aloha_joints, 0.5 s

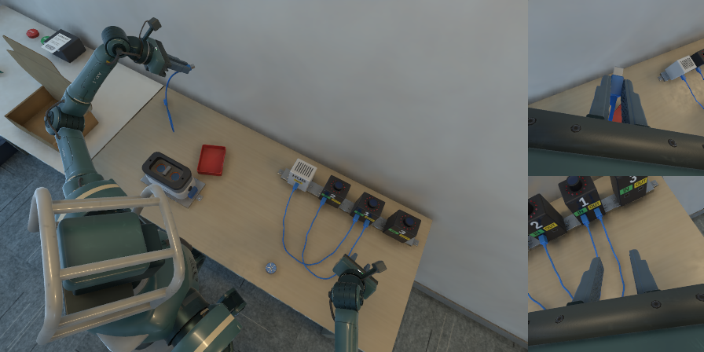R joints 83 86 -83 122 -119 56 44, 491 -374 996, 70 1 -72, 2 -100 0, 36. L joints 79 76 -40 95 -86 80 -1, 511 413 1196, 70 -29 -65, -36 -93 4, 15. Torso joints 368. Base. Camera 140 -248 1889, 35 28 -89, 69 -72 5
[1.371, 1.326, -0.691, 1.660, -1.499, 1.399, -0.014, 0.13, 1.456, 1.501, -1.446, 2.131, -2.081, 0.974, 0.766, 0.32, 0.368, 0.000, 0.000, 0.000]

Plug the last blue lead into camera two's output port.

[1.633, 1.056, -0.653, 1.536, -1.478, 1.623, -0.014, 0.00, 1.456, 1.501, -1.445, 2.131, -2.079, 0.975, 0.764, 0.32, 0.368, 0.000, 0.000, 0.000]
